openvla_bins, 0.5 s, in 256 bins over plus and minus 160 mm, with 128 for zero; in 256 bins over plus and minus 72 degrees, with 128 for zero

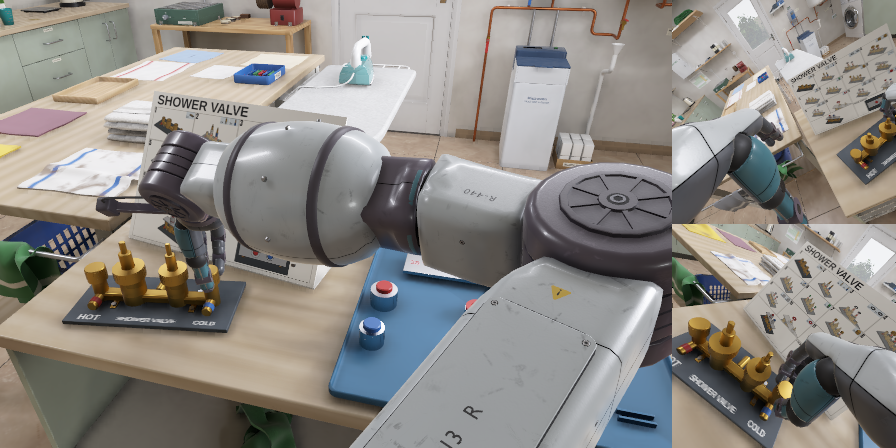R -204 77 798, 0 86 51, -5 -51 86, 22, tips 20 36 153, 34 78 154, 9 79 154. L -560 -126 677, 1 86 51, -22 50 -84, 119, tips 21 14 152, 30 -130 154, 6 -130 154. Camera 547, -1 -86 -51

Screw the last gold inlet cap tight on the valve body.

128 128 128 128 206 174 13 129 131 126 128 126 127 128 125 127 128 128 128 128 128 128 255 128 128 128 128 128 128 128 128 128
